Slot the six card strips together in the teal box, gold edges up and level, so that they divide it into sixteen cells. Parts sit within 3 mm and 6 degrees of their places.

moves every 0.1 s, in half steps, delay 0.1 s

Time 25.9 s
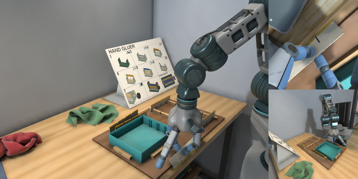C522 R540613402499600500427499569003t500492656i624500638m500515658r376500638e596504412

Rt500503498m500490496
Rt500504497m500490496
Rt500506497
Rt500507496
Rt500509496
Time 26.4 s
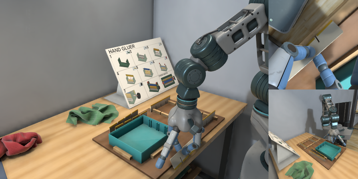C522 R540613402499600500427499569000t500492656i624500638m500511658r376500638e596504412

hold
hold
R500498500
R501494498500500497500
R501490498
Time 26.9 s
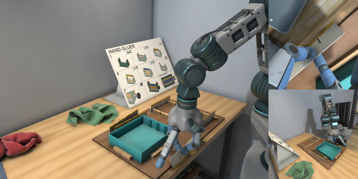C522 R540613402500600500427500569000t500495656i624500638m500512658r376500638e596504412

R502488497
R502486497502500501500
R504484498505500504500
R502484497508500509500
R501484498513500515500
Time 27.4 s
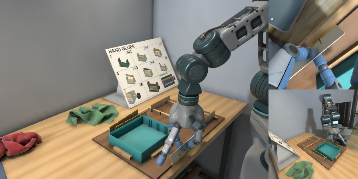C522 R540609401499600502427497569000t500495655i624500638m500512658r376500638e598503412

R499488502518500519500
R496492505520500520500
R494498505520500520500
R492502507518500519500
R494504505517500518500
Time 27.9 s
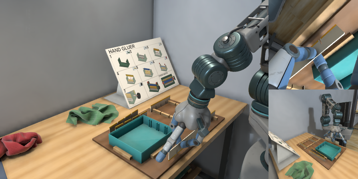C522 R539607402481597518430474566000t500495655i624500638m500512658r376500638e604502412

R495504504513500515500
R498502503508498509500
hold
R500500500
hold
hold
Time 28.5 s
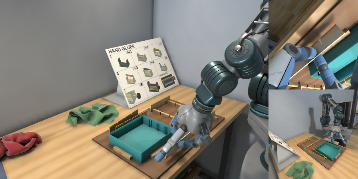C522 R538608403473593525432463563000t500495655i624500638m500512658r376500638e604502411

R499508502507500508500
R499514502512500517500
R500516500513500515500
R501512498509500512500
R501508498505500506500
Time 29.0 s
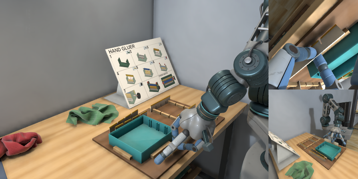C522 R537610403465588532436452560000t500495655i624500638m500512658r376500638e602502408

R502504501
hold
hold
R500500500
hold
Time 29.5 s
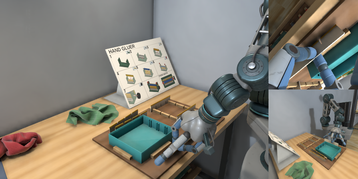C522 R537611404463587533437450559000t500495655i624500638m500512658r376500638e601502406

hold
Rt500497502m500507500
Rt500495502
Rt500494503
Rt500497502m500507500
Rt500499500m500507499
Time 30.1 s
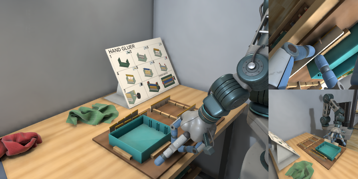C522 R537611404463587533437450559008t500490658i624500638m500518658r376500638e601502406

Rt500501499m500507499
Rm500507499
Rm500507499
Rm500508500
Rm500509500
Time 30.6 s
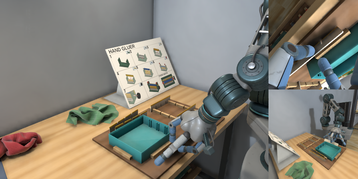C522 R537611404463587533437450559019t500491657i624500638m500529657r376500638e601502406

Rm500510501
Rm500511501
Rm500511500
Rm500508500
hold
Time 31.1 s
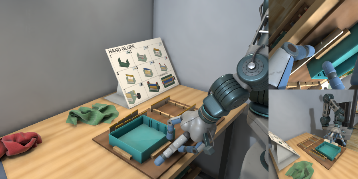C522 R537611404463587533437450559032t500491657i624500638m500542657r376500638e601502406

hold
hold
hold
hold
hold
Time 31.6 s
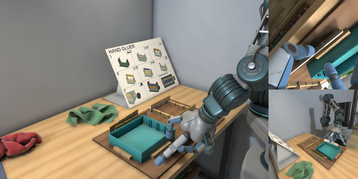C522 R537611404463587533437450559035t500491657i624500638m500545657r376500638e601502406

hold
hold
hold
hold
hold
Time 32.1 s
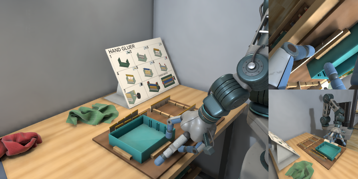C522 R537611404463587533437450559035t500491657i624500638m500545657r376500638e601502406

hold
hold
hold
hold
hold
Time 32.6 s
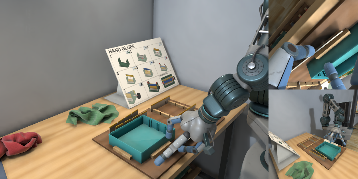C522 R537611404463587533437450559035t500491657i624500638m500545657r376500638e601502406

hold
Rm500496500
Rm500494502
Rm500494502
Rm500494502
Rm500494502
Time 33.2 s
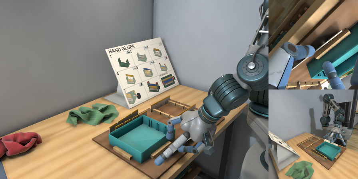C522 R537611404463587533437450559031t500491657i624500638m500541659r376500638e601502406

Rm500493501
Rm500493501
Rm500493501
Rm500493501
Rm500493500
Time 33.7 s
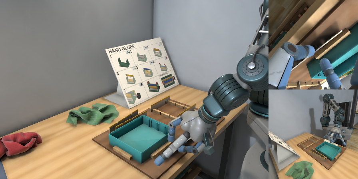C522 R537611404463587533437450559022t500491657i624500638m500532661r376500638e601502406

Rm500491499
Rm500490498
Rm500490498
R501502498t500484500m500503497
R502504497t500478500m500518498e492498504
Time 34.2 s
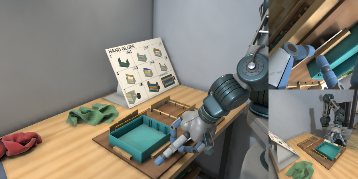C522 R537611404463587533437450559010t500491657i624500638m500519660r376500638e601502406

R505504496t500468500m500531498e491498506
R504502495t500460500m500538499e494498505
R508496493t500463501m500540499e496498505
R506490492t500460500m500539500e500496510
R505486496495500494500t500473499
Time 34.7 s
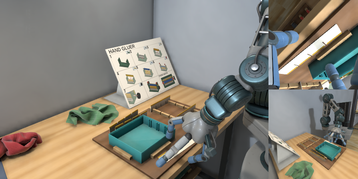C522 R539611402463587533437450559092t500444658i624500638m500556658r376500638e599502407

R501482498488500486500
R499476502482502481500e529498525
R498472503481502478500e531498519
R498470503485496481500
R495476504489486484500
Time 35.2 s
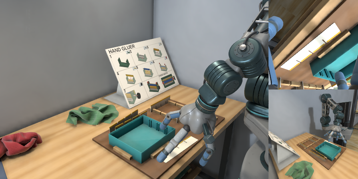C522 R539606402474594524432465565145t500418657i624500638m500582658r376500638e605501413

R495482504497476488500
R498486503503470490500
R496490505506466492500
R495492506506464492500
R495494506506464492500
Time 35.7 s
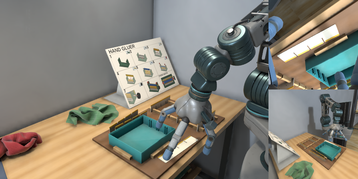C522 R539601403481597517416475548146t500418657i624500638m500582658r376500638e607501415

R494496505505466494500
R495498506505466494500
R495498506508464493500
R495498506508464493500
R495498506505464494500
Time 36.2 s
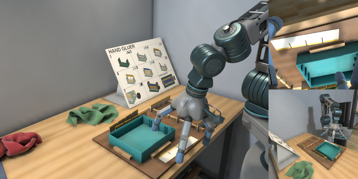C522 R537600404482597516404480516146t500418657i624500638m500582658r376500638e606501416

R495498506505466494500
R495500506505466494500
R495500506506464492500
R495500506505464494500
R495500506505464494500
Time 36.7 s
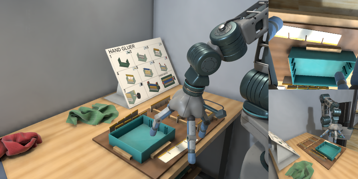C522 R536600406483597515402486483146t500418657i624500638m500582658r376500638e606501416

R495500506506464495500
R495500506506466495500
R495500506505466494500
R494500508505464494500
R494500508505464494500
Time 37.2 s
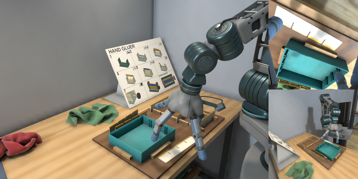C522 R535600408484598514413493451146t500418657i624500638m500583658r376500638e605501416

R494500508505464494500
R491502508505464494500
R490502510502470491500
R492500511496478489500
R493498510494486491500
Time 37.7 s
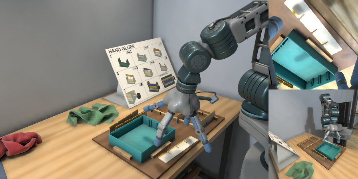C522 R533601410486598513433500426146t500418657i624500638m500582658r376500638e603501415

hold
R499500502498500499500
hold
hold
R501510498
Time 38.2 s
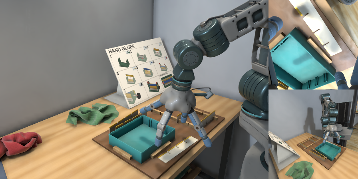C522 R532600411490599509438501422146t500418657i624500638m500583658r376500638e601501415

R502522497500502500500
R504534498500504500500
R502540497502506501500
R502542497502508501500
R501540498500506500500
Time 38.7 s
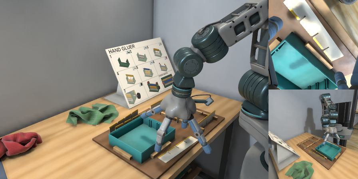C522 R533607411490599510435501424146t500418657i624500638m500583658r376500638e597501414

R502532501500504500500
R502522501
R503514500
hold
R503502500
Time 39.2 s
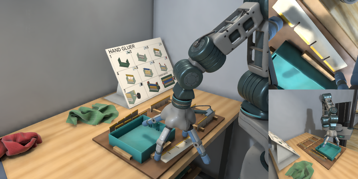C522 R533615410490599510433501426146t500418657i624500638m500583658r376500638e592502413

R504500501
R509500502
R512500501500498500500
R513500500500496500500
R514500501500494500500
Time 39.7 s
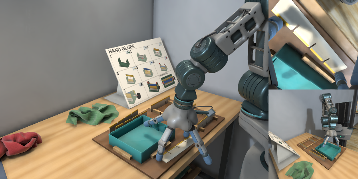C522 R535615411490599510433501426146t500418657i624500638m500583658r376500638e593502413

R516500502500494500500e523504500
R519500502500494500500
R522500501500496500500
R514500501498496499500
R512500501498496499500
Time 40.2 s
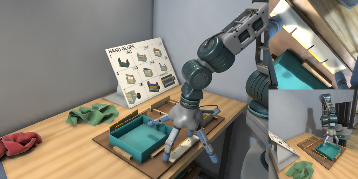C522 R539615411489599510437501422146t500418657i624500638m500583658r376500638e599502414

R512500501500496500500
R507500500
hold
R497498500
R493492500
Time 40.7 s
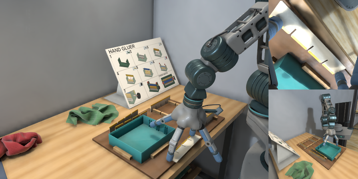C522 R541615411489599509439501421146t500418657i624500638m500583658r376500638e601502414

R494480498
R496466499
R497452500
R497446500
R500454500
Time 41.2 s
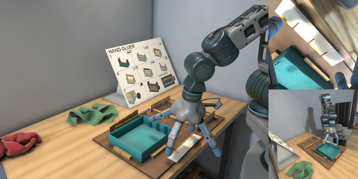C522 R540608411489599509439501421146t500418657i624500638m500583658r376500638e605501415

R500466500
R500482500
hold
hold
R500510507
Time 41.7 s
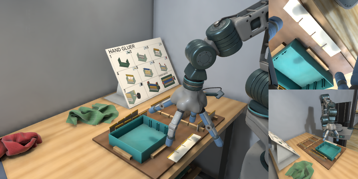C522 R540600411489599509439501421146t500418657i624500638m500583658r376500638e609501416

R499520514502502501500
R496532522
R496540525500504503500
R498544519500504503500
R500542510500504503500
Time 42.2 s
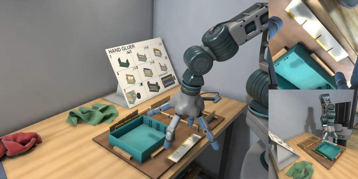C522 R539607415489599510438501422146t500418657i624500638m500583658r376500638e606501415

R498536503502504501500
R500526500502502501500
R501514498e496506492
R504506498
R505502496
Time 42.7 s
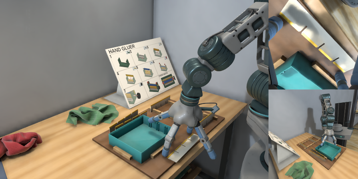C522 R539615416488599511436500423146t500418657i624500638m500583658r376500638e600502414

R502502497
R504502498500502500500
R505500496500504500500
R505500496500506500500
R505500496500506500500
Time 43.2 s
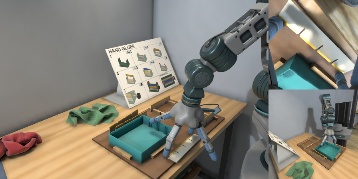C522 R540615416487599511435500424146t500418657i624500638m500583658r376500638e601502414

R505500496500504500500
R504500498501504498500m500499500
hold
hold
R499498502
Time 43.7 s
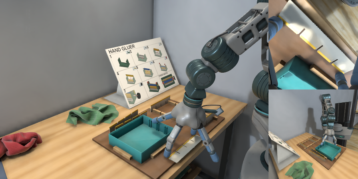C522 R541615415488599512432501427147t500418657i624500638m500583657r376500638e602502413

R495492504
R495480504m500499500
R496466502
R499454502
R499448502
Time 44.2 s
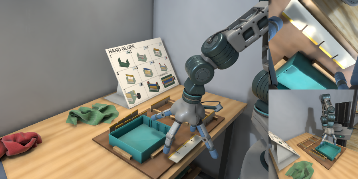C522 R541611416488599512432501427145t500418657i624500638m500582658r376500638e604502414

R499454502
R500466500
R498482499500500500500
hold
R500500500
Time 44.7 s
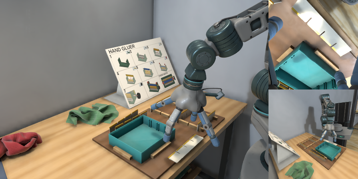C522 R540601416488599512432500427145t500418657i624500638m500582658r376500638e610501415

hold
hold
Rt500522501m500486502
Rt500530503m500483503
Rt500518505m500483503
Rt500511504m500483501
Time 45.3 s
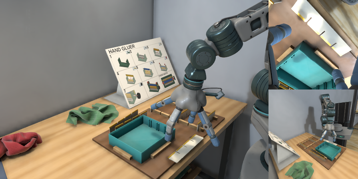C522 R540601416488599512432500427111t500440660i624500638m500570660r376500638e610501415

Rt500512503m500484500
Rt500518501
Rt500519501m500490499
Rt500519499m500492498
Rt500519498
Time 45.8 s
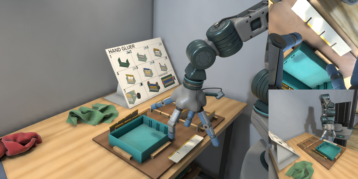C522 R540601416488599512432500427073t500460664i624500638m500552660r376500638e610501415

Rt500520496m500495498
Rt500519496
Rt500515496
hold
R501500496499510502500m500499500
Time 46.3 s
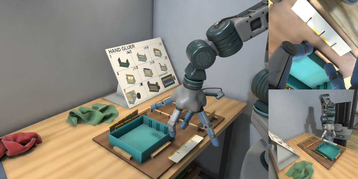C522 R540601416488599512432500427039t500488659i624500638m500546658r376500638e610501415

R503500487496530505500t500502499
R505500484495544506500
R505500484494548505500
R504500485494550505500
R503500487494550505500
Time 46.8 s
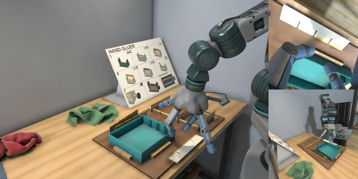C522 R541601412488599512410494457036t500490657i624500638m500545658r376500638e611501415

R503500490494550505500
R503502490492550507500
R503504490494550508500
R503504490495548506500
R503506490494548505500
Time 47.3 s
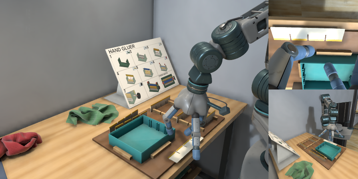C522 R542601409487598512401488497036t500490657i624500638m500545658r376500638e611501415

R502508491492550507500
R503508492492550507500
R503510492494548505500
R500512493494548505500
R499514494494550505500e497504488
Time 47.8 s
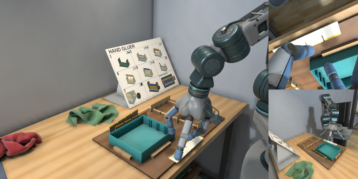C522 R543604407488599512411484542036t500490657i624500638m500545658r376500638e610501414

R502518494495544506500
R505524494498532509500
R501530496503518510500
R501532498506508512500
R501522498507502510500
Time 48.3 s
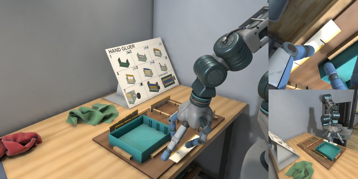C522 R543610406485598515429479567036t500491657i624500638m500545658r376500638e608502411

R501510498505500506500
R500502500
hold
hold
R500504500
R500508500500498497500
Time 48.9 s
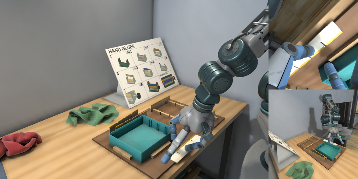C522 R543612406481596518430474566036t500491657i624500638m500545658r376500638e607502410

R503508500
R503508500
R504508498
R502506497
R502506497
